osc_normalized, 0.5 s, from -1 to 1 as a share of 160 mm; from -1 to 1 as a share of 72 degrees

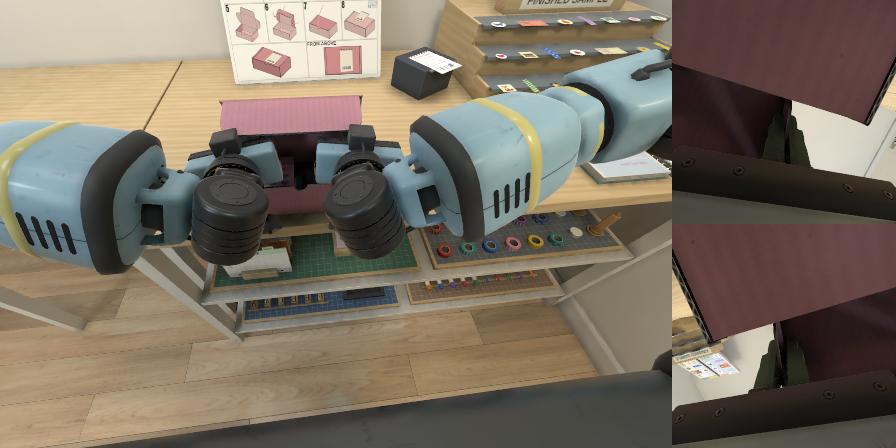R 595 -78 910, 98 -10 -19, 12 99 8, 9. L 603 104 908, 97 10 -20, -13 99 -10, 2. Base. Camera 227 -8 1162, 59 -7 -80, -11 -99 0

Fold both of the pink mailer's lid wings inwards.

[-0.122, 0.008, 0.022, 0.002, -0.002, -0.002, 0.63, -0.001, 0.006, 0.004, -0.002, -0.002, 0.000, 1.00, 0.000, 0.000, 0.000]
